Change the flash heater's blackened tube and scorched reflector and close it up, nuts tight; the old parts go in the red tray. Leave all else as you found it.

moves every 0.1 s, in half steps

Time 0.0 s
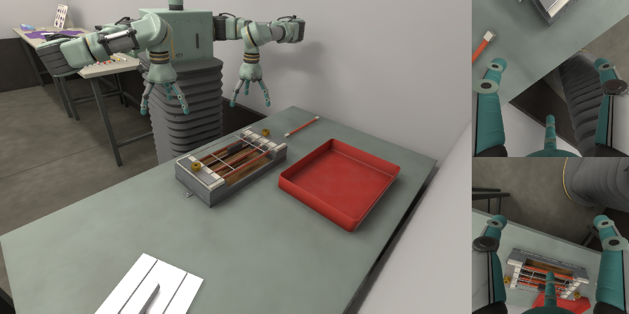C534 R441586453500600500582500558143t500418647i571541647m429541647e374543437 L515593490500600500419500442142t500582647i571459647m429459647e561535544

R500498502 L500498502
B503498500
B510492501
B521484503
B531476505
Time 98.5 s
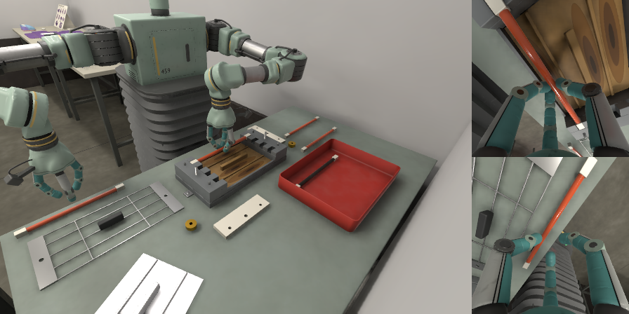C534 R391612370500600500430500571033t500476647i521512647m479512646e328542399 L490613431503600497569496428006t500518646i505496645m494496645e548553471

R500430504 L498472504
R502430504 L500464504498500498500
R502440504 L500458502
R500462502 L500454502502500502500
R500480502 L500452502504500504500
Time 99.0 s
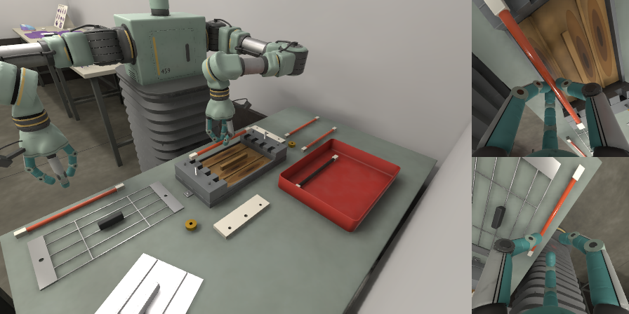C534 R391600370500600500430500571033t500476647i521512647m479512646e327541400 L490606431504600496569495428006t500518646i505496645m494496645e548548470

L502456502509500507500
L502462502509500507500
L502474502
L500486502502500504500
hold
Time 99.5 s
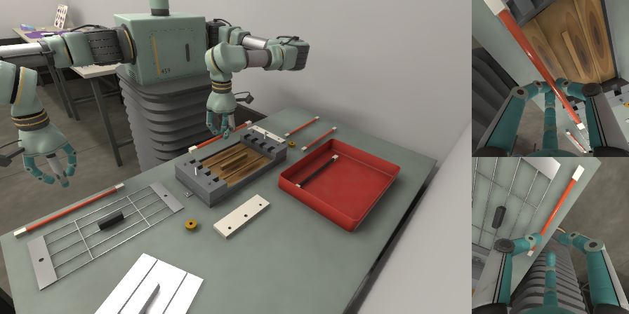C534 R391600370500600500430500571033t500476647i521512647m479512646e327541400 L490600431500600500569500428006t500518646i505496645m494496645e548544470

hold
hold
hold
B500500506
B500500517
B500500531
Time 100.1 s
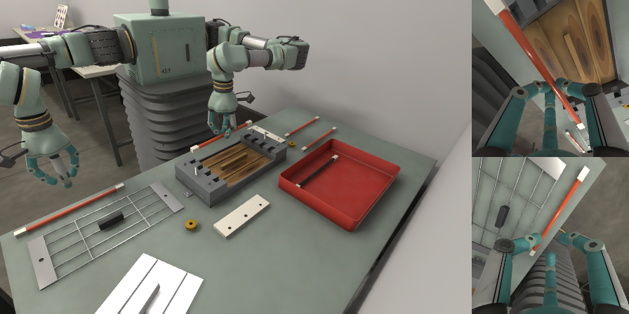C534 R395600369500600500428500570033t500476647i521512647m479512646e329541398 L492600433499600500571501430006t500518646i505496645m494496645e549544472

B500500544
B499500555
B499500565
B499500573
B500500580
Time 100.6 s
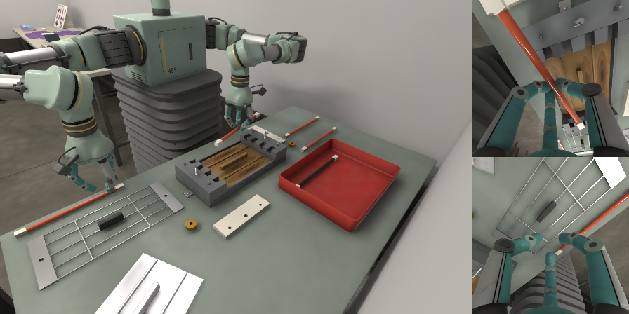C534 R424600365500600500415500553033t500476647i521512647m479512646e351541381 L505600447499600500584501446006t500518646i505496645m494496645e553544496

B500500584
B499500585
B499500584
B499500582
B500500578
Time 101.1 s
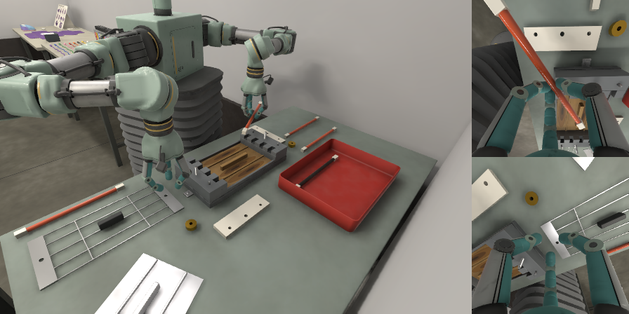C534 R463600369500600500404500527033t500476647i521512647m479512646e389541364 L518600471499600500596501472006t500518646i505496645m494496645e550544532

B499500571
B500500561
B500500551
B500500539
B499500527
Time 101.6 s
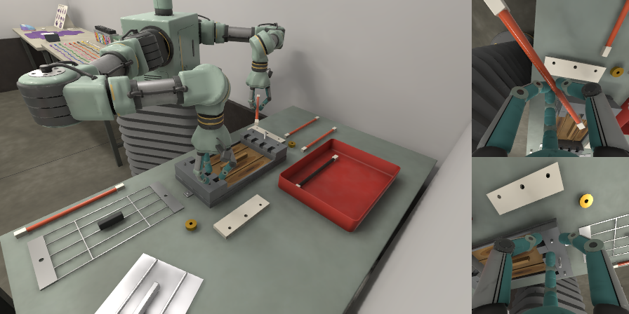C534 R488600378500600500400500508033t500476647i521512647m479512646e418541358 L523600488499600500600501490006t500518646i505496645m494496645e542544555

B499500513
hold
hold
hold
hold
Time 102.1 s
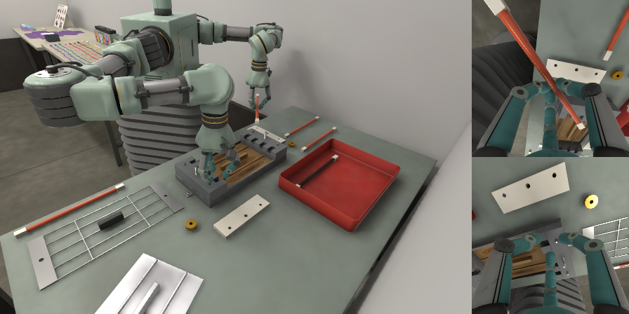C534 R489600379500600500400500507033t500476647i521512647m479512646e421541358 L523600489499600500600501492006t500518646i505496645m494496645e540544558

hold
hold
hold
R501500514500506500500
R504504528500512500500
R512510549500522500500
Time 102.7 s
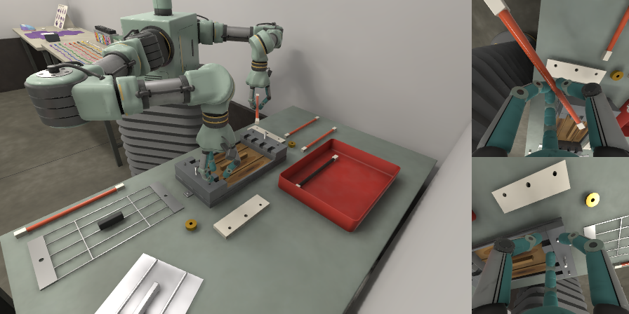C534 R489601380500600500400500510033t500476647i521512647m479512646e422541358 L523600490499600500600501492006t500518646i505496645m494496645e540544558

R515516565500532500500
R520520581500538500500
R521522589500544500500
R523522594500546500500
R523524594500548500500
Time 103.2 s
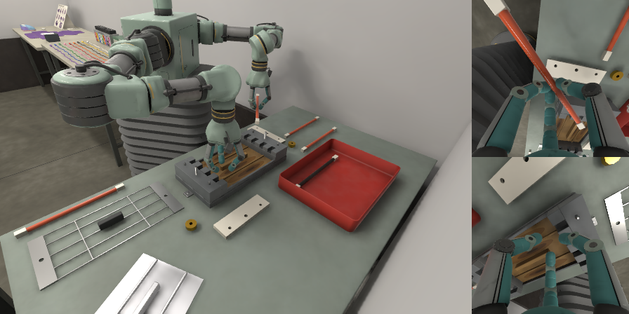C534 R494605395500600500406500535033t500476647i521512647m479512646e434540358 L523600490499600500600501492006t500518646i505496645m494496645e540544558

R523524594500548500500
R521524595500546500500
R521522591500544500500e596508517
R520520583500542500500
R515516567500534500500
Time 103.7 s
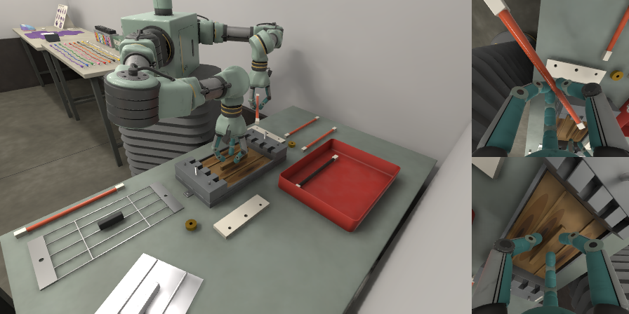C534 R498611414500600500422500563033t500476647i521512647m479512646e454542361 L523600490499600500600501492006t500518646i505496645m494496645e540544558

R510512551500526500500
R504506532
R501502516500508498500
hold
R498498502
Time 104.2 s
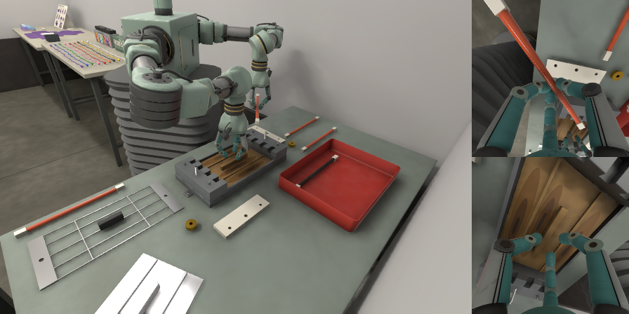C534 R500612421500600500431500572033t500476647i521512647m479512646e461544364 L523600490499600500600501492006t500518646i505496645m494496645e540544558

hold
hold
R500510500
R500524500
R500532500
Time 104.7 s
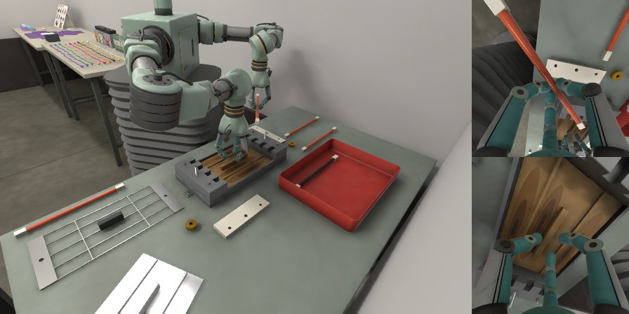C534 R500615420500600500431500572033t500476647i521512647m479512646e461544364 L523600490499600500600501492006t500518646i505496645m494496645e540544558

R498528502502500500500
R498516502
hold
hold
Rt500504500i496498500m503498500
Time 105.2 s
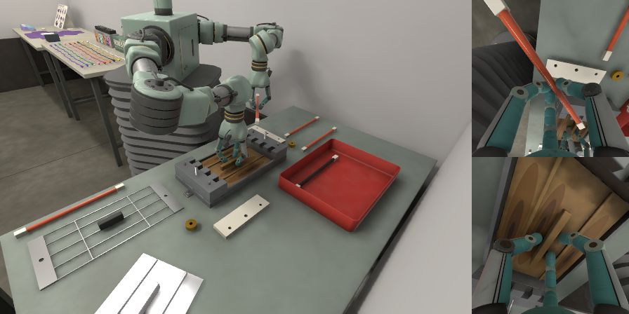C534 R500618420500600501431500572033t500476647i521512647m479512646e461547364 L523600490499600500600501492006t500518646i505496645m494496645e540544558

Rt500505500i496497500
R498498502t500505500i495497500m503498500
Rt500505500i495497500m504498500
Rt500500499i495497500m503498501
Rt500499500i495497500m504498501
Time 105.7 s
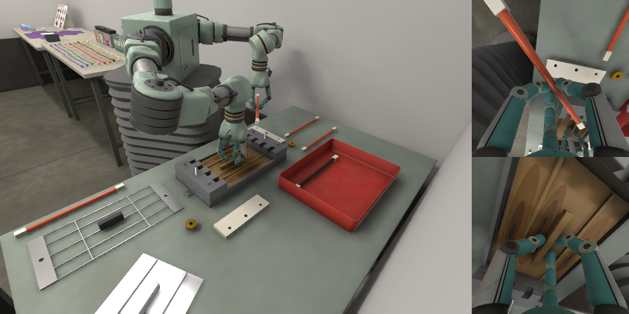C534 R500618420500600501431500572020t500481647i514508647m484509647e461547364 L523600490499600500600501492006t500518646i505496645m494496645e540544558

Ri495497500m504497500
Ri497498499m505497499
Ri500500499m505497499
Rm505497500
hold
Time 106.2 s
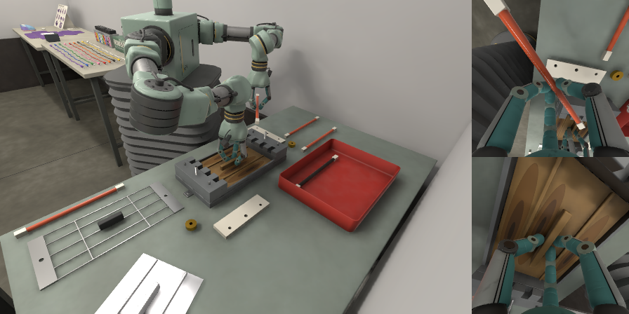C534 R500618420500600501431500572015t500480647i512507646m490506647e461547364 L523600490499600500600501492006t500518646i505496645m494496645e540544558

Rm504497500
Rm505496499
Rt500502499m502498499
Rt500514494i486491492m515491490
Rt500525487i473484480m527484477
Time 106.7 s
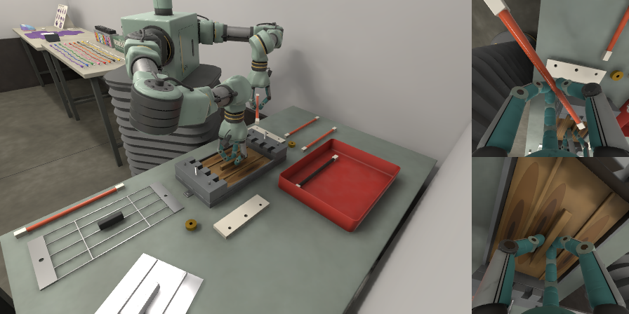C534 R500618420500600501431500572007t500482646i508505644m496505646e461547364 L523600490499600500600501492006t500518646i505496645m494496645e540544558

Rt500531480i468481470m532479466
Rm530479468
Rt500530481i470482472m530479469
Rm531479467
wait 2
R500492502 L510502501
R500486502 L524508500
R500474502 L546516498
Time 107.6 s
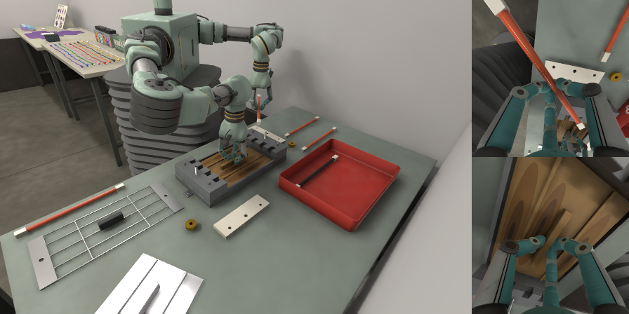C534 R500618420500600501431500572005t500483646i506505644m497505645e461546364 L525601489499600500600501492006t500518646i505496645m494496645e540544558

R500462502 L562522499
R498452502 L580528498
R498446502 L592532497
R498444504 L600534494500500498500
R500442502 L602536494
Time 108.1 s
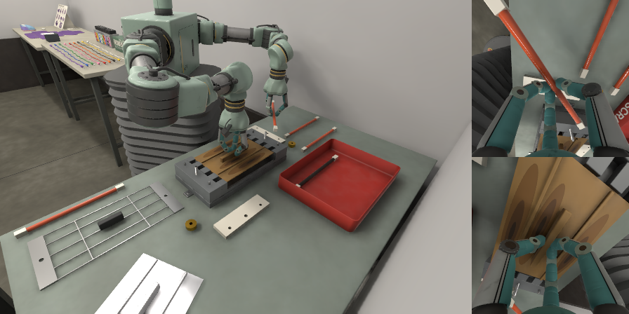C534 R500608420500600501431500572005t500483646i506505643m497505645e460543363 L543607488499600500600501492006t500518646i505496645m494496645e540546559

R508446501498500500500m531479468 L594534495
R518450497 L582530496
R541456489496500498500 L564522499
R565464481496500496500t500529482e531474514 L548514500
R590472473494500494500t500527483e541478517 L528506500
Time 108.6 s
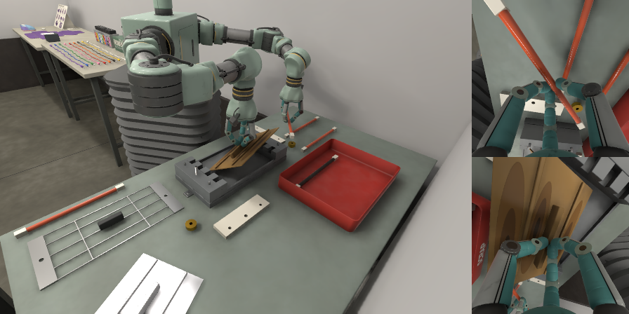C534 R508600418501600499431501572003t500488644i507505645m498506645e462538364 L558613487499600500600501492006t500518646i505496645m494496645e540548556

R608480468493500492500t500520488i473483477m526480474e550480522
R618486465491500493500i474484477m526480474e558484528 L502498502500500498500
R619492463491500493500t500517490i477485480m523482478 L498498502
R619496463491500493500t500517491i477485481
R621498463491500491500m523482479
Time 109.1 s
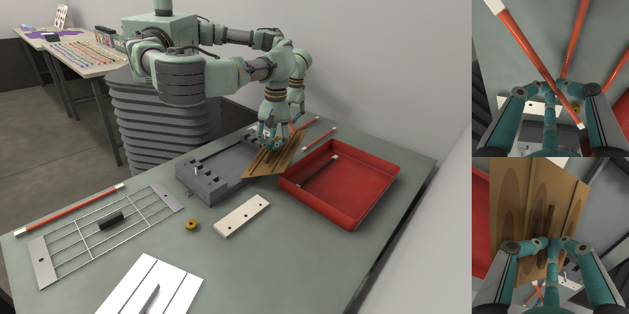C534 R533598410505600494431508572003t500487644i508505645m498506645e473534369 L559614487500600500600500492006t500518646i505496645m494496645e540548555

R621500463491500491500i477486481m522482479
R620504465491500491500t500518490i476486480m523482478
R622504465491500491500t500519488i474486479m523481477
R620508465491500491500t500519488i474486478
R620510465491500491500t500519488i473485477m524480475
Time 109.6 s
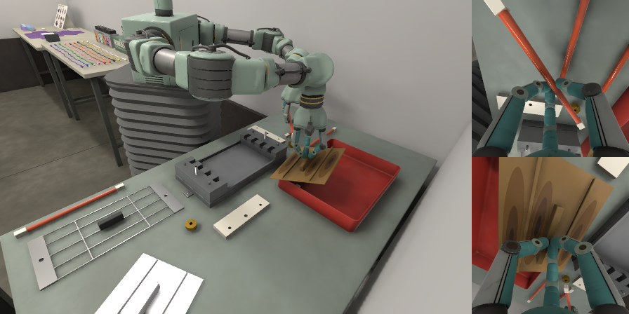C534 R558600402510599489431515571002t500488644i508504644m498504645e487535378 L559614487500600500600500492006t500518646i505496645m494496645e540548555

R616512465491500493500t500519488i472485476m525481474
R608512468491500493500t500521487m527482473
R594516473493500492500i473485475m528482472
R573518478t500522486i472484475m528482471
R551516484496500494500t500523485i471484474m529481470
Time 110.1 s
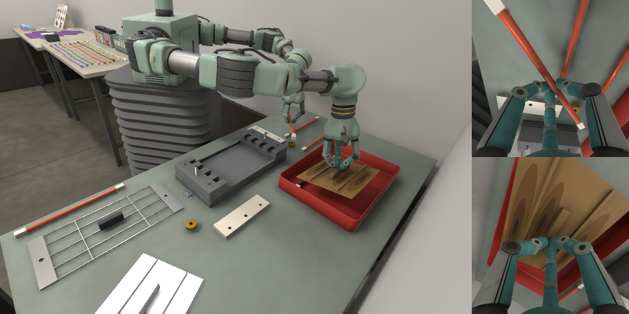C534 R579604396514598485432521570001t500487644i507503644m497503645e500538391 L559614487500600500600500492006t500518646i505496645m494496645e540548555

R527510492t500524484i470484473m530481469
Rt500525483i470484472m530481468
hold
hold
hold
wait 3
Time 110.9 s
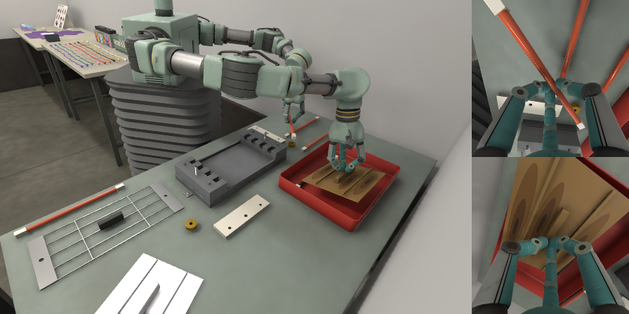C534 R582605395516597484432522570001t500487644i507503644m497503645e503540394 L559614487500600500600500492006t500518646i505496645m494496645e540548555

hold
R492508503503500492500
R488522503507500483500
R486536501508498479500
R486540503508498479500
R490538503
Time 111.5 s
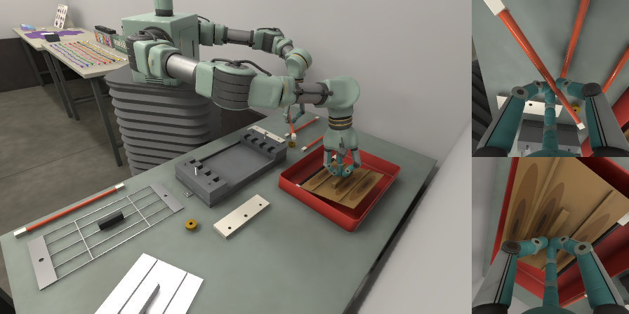C534 R581610395525596488434526570001t500487644i507503644m497503645e497545388 L559614487500600500600500492006t500518646i505496645m494496645e540548555

R494534504
R498528504
R498524504500500498500
R498522502
R496520502t500525483m530482469
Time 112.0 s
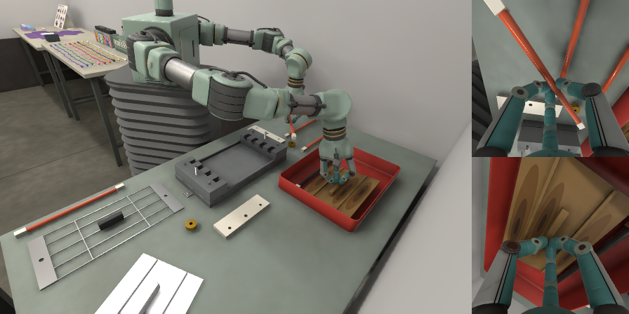C534 R581617395528595489435527571000t500486645i507502643m497502644e496549387 L559614487500600500600500492006t500518646i505496645m494496645e540548555

R496514502t500518489i479489483m520487481
Rt500503497i498501497m500500496
Rt500492501i512510503m483510502
Rt500489501i514511504m482511503
Rt500489503
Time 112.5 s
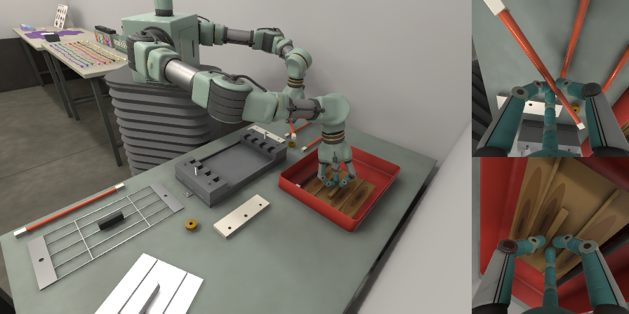C534 R581619395528595489435527571020t500480646i515508645m486508645e496551387 L559614487500600500600500492006t500518646i505496645m494496645e540548555

Rt500496501m493504502
hold
hold
hold
R496482502 L498482502
R496464502 L498466502
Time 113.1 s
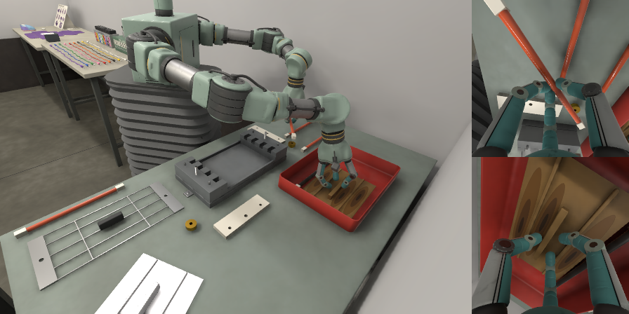C534 R581619395528595489435527571033t500475647i521512646m479512647e496551387 L559613487500600500600500492006t500518646i505496645m494496645e540548555

R498438502 L498444502
R498424502 L496434502
R498426502 L498434502
R496438502 L498444504
R498460502 L498464504
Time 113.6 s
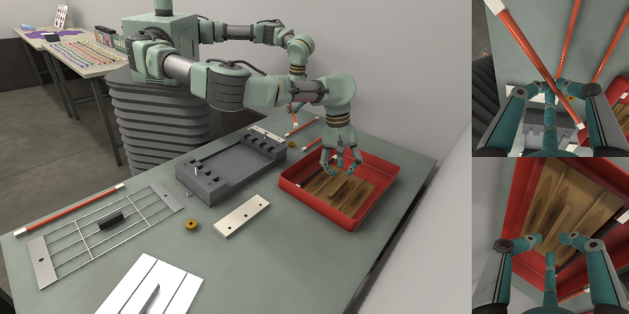C534 R581606395528595489435527571033t500475647i521512646m479512647e495543386 L559601487500600500600500492006t500518646i505496645m494496645e540540555

hold
hold
hold
B500500499
R496496502 B499498491
B497494477
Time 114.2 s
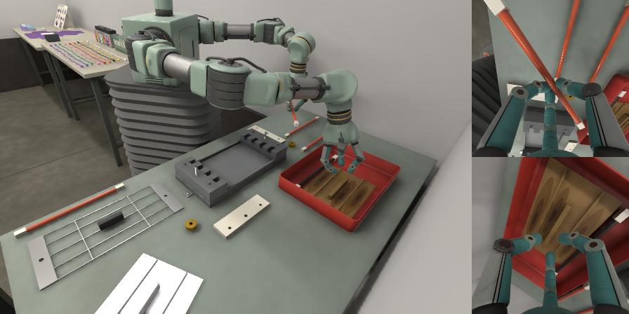C534 R580604394528595489435527571033t500475647i521512646m479512647e494542385 L559600487500600500600500491006t500518646i505496645m494496645e541539555

B495490459
B494486444
B492484432
B491482426
B491482424
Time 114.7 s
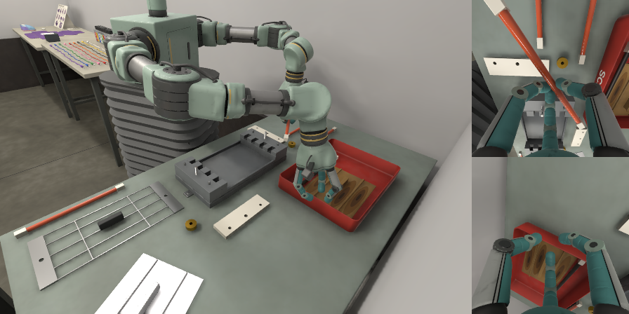C534 R551604361525595484450527582033t500475647i521512646m479512647e465542369 L549600456500600500596500472006t500518646i505496645m494496645e543539527

B492482427
B492484435
B493487447
B495491462
B498495480
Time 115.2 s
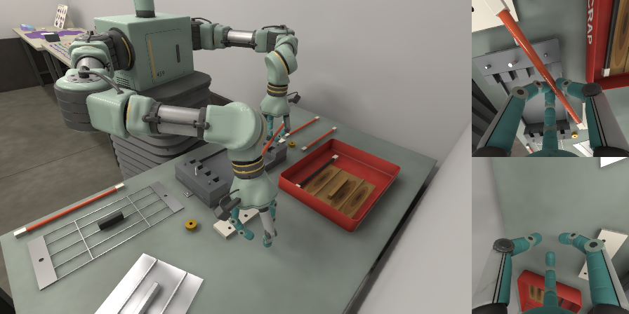C534 R514604333522595479468527591033t500475647i521512646m479512647e432542358 L530600426500600500588500453006t500518646i505496645m494496645e541539497

hold
hold
hold
L496496500
hold
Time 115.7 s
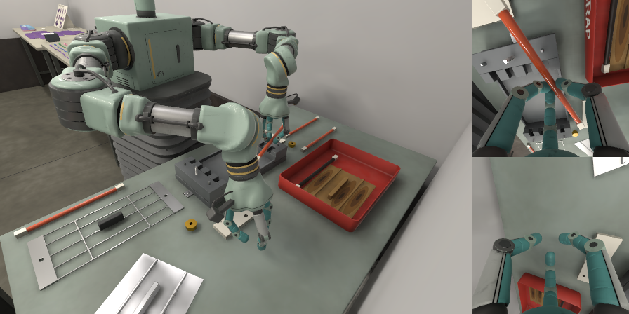C534 R513604332521595479469527591033t500475647i521512646m479512647e430542358 L530600425500600500588500452006t500518646i505496645m494496645e540539495

hold
hold
hold
hold
hold
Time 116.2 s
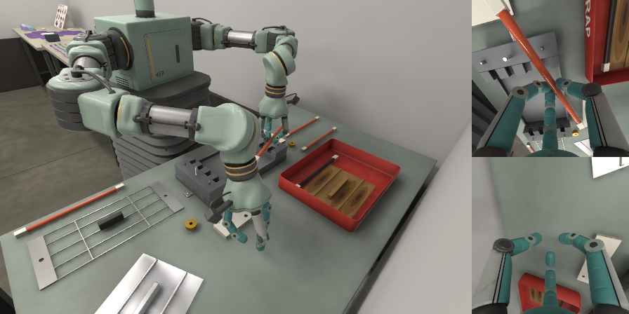C534 R512604332521595479469527591033t500475647i521512646m479512647e430542358 L530600425500600500588500452006t500518646i505496645m494496645e540539495

hold
R484498497500494502500 L512500501
R469502488500488506500 L530502500
R444506476501478510500 L556506496
R427512467501472514500 L574510492
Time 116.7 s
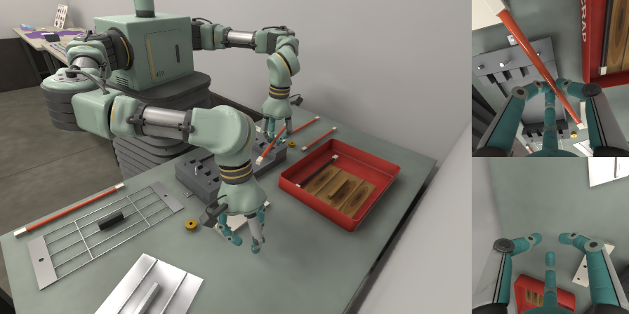C534 R508605330520596480463526589033t500475647i521512646m479512647e427542357 L534601425500600500588500452006t500518646i505496645m494496645e540539495

R409514459503464516500 L593514489
R400516454503460518500 L605516488
R394516450505456518500 L608516490
R392516450505456518500 L598514492
R392516450507456517500 L578510494
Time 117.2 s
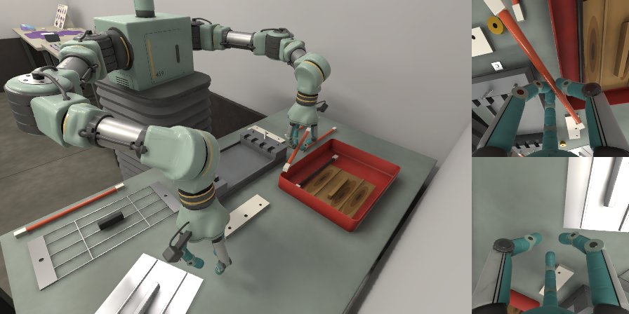C534 R488609320513598487437518576033t500475647i521512646m479512647e415542353 L554604422500600500588501452006t500518646i505496645m494496645e538540491

R392516452507456515500 L558506496
R392516450507456515500 L534502499
R394516452507456513500
R398516454507458513500
R407514459507460512500
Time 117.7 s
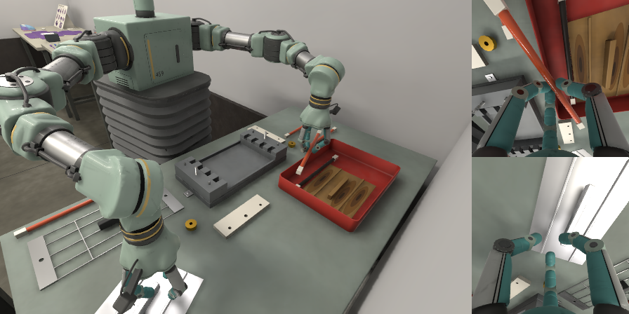C534 R466613309505600496415506553033t500475647i521512646m479512647e405542352 L562605421500600500588500452006t500518646i505496645m494496645e536541487

R423512466507466510500
R442508476505474508500
R467502487
R484500497
hold
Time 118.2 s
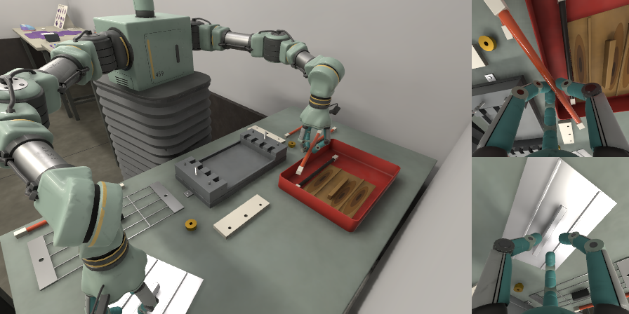C534 R455616304500600499407500538033t500475647i521512646m479512647e403543352 L562605421500600500588500452006t500518646i505496645m494496645e536541487

R498496504500500500500
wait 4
R498496504
hold
L496496504
hold
hold
hold
R500508504
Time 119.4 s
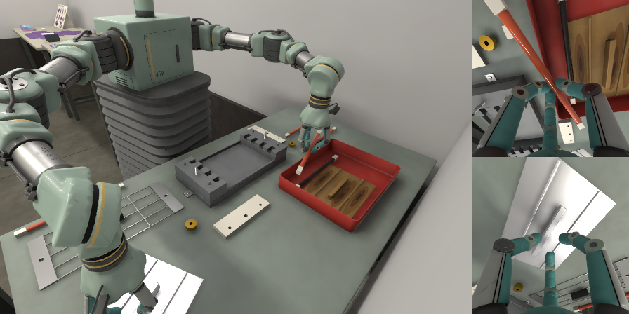C534 R455616304500600500407500538033t500475647i521512646m479512647e403543352 L562605421500600500588500452006t500518646i505496645m494496645e536541487

R500520502
R500530502
R500532502
R500526504500500500500
R498520504
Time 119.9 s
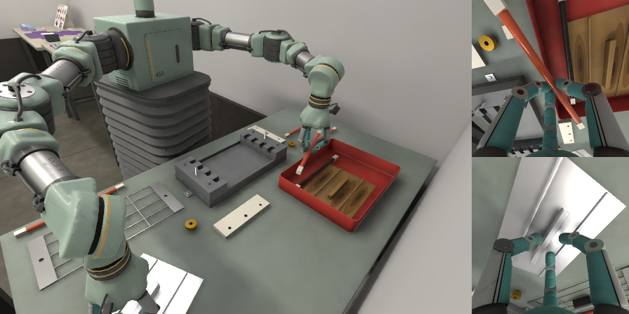C534 R455621303500600500407500538033t500475647i521512646m479512647e405546352 L562605421500600500588500452006t500518646i505496645m494496645e536541487

R498510504
hold
hold
Rt500504500i497498500m504498500
Rt500505500i496498500
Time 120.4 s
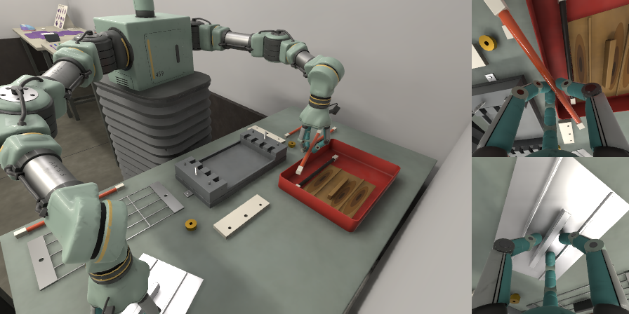C534 R455623303500600500407500538032t500476647i521512646m480512647e405547352 L562605421500600500588500452006t500518646i505496645m494496645e536541487

Rt500505500i496498500m505497500
Rt500505500i496498500m505497500
Rt500499500i496497500m505497500
Rt500498500i496497500m505497500
Ri496497500m505497500
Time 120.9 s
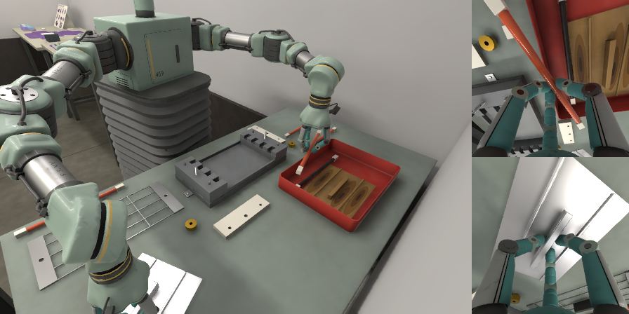C534 R455623303500600500407500538020t500480647i514508647m487508647e405547352 L562605421500600500588500452006t500518646i505496645m494496645e536541487

Ri496498500m505497500
Ri495498500m505497500
Ri495498500
Ri495497500m500500499
Ri495497500
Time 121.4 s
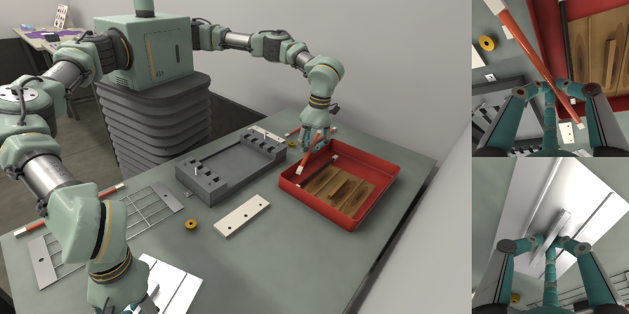C534 R455623303500600500407500538012t500478647i508505647m492505647e405547352 L562605421500600500588500452006t500518646i505496645m494496645e536541487

Ri495497499m499500499
Rt500512495i486492490m516491491
Rt500524488i475484477m529483478
Rt500531481i468480465m536480466
Ri468481466m534481467
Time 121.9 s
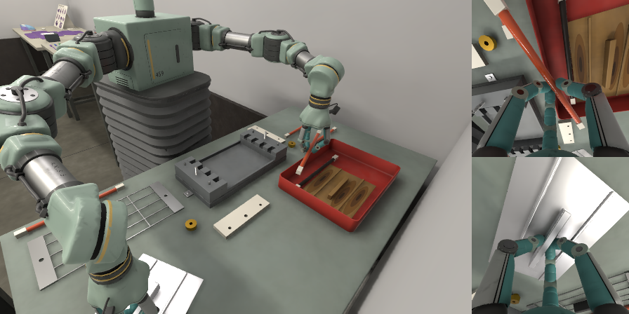C534 R455623303500600500407500538005t500481646i505503645m495503645e405547352 L562605421500600500588500452006t500518646i505496645m494496645e536541487

Ri468481467
hold
hold
hold
hold
R500492504
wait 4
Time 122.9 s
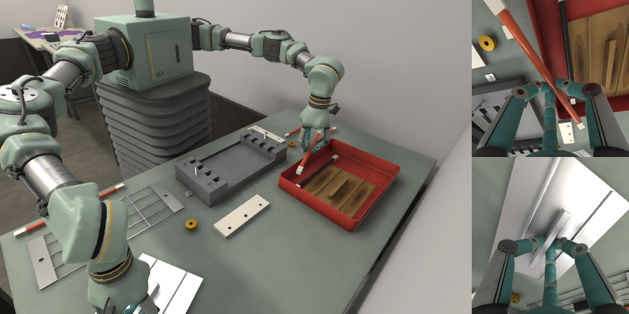C534 R455623303500600500407500538004t500481646i504503645m495503645e405547352 L562605421500600500588500452006t500518646i505496645m494496645e536541487

R498480506
R501464510500502500500
R506446526
R515434543500504500500
R523432570500506500500
